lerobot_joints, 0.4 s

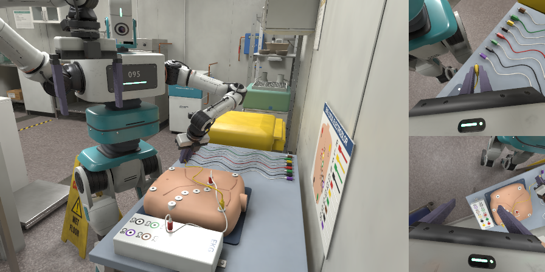R joints -22 136 48 107 135 -90 46, 370 -239 373, 0 0 -100, 0 100 0, 128. L joints 72 40 -96 116 99 -95 63, 230 175 50, -53 12 -84, 23 97 0, 14. Torso joints 378. Base. Camera 1048 -482 538, -68 65 -34, 68 73 3
{"right_j1.pos": -22.1, "right_j2.pos": 136.4, "right_j3.pos": 47.6, "right_j4.pos": 107.4, "right_j5.pos": 134.9, "right_j6.pos": -90.4, "right_j7.pos": 45.8, "right_grip.pos": 100, "left_j1.pos": 71.8, "left_j2.pos": 40.3, "left_j3.pos": -95.8, "left_j4.pos": 115.6, "left_j5.pos": 99.5, "left_j6.pos": -95.4, "left_j7.pos": 63.1, "left_grip.pos": 11, "t1.pos": 378.1, "forward.pos": 0.0, "left.pos": 0.0, "turn_left.pos": 0.0}

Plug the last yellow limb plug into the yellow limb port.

{"right_j1.pos": -22.1, "right_j2.pos": 136.3, "right_j3.pos": 47.6, "right_j4.pos": 107.5, "right_j5.pos": 134.8, "right_j6.pos": -90.3, "right_j7.pos": 45.9, "right_grip.pos": 100, "left_j1.pos": 83.4, "left_j2.pos": 39.3, "left_j3.pos": -88.4, "left_j4.pos": 123.5, "left_j5.pos": 103.6, "left_j6.pos": -97.9, "left_j7.pos": 69.6, "left_grip.pos": 0, "t1.pos": 378.9, "forward.pos": -0.2, "left.pos": 0.0, "turn_left.pos": 0.0}
